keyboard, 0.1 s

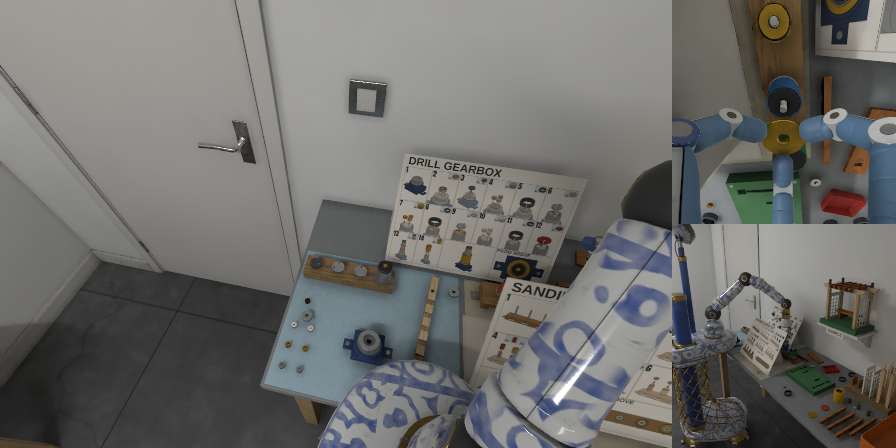R 578 629 338, 1 100 0, 74 -1 67, 30, tips 0 -24 132, 21 11 132, -20 10 132. Base. Camera 780, 0 78 63, 100 0 0

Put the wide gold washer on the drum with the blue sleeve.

> a1 f13 x15
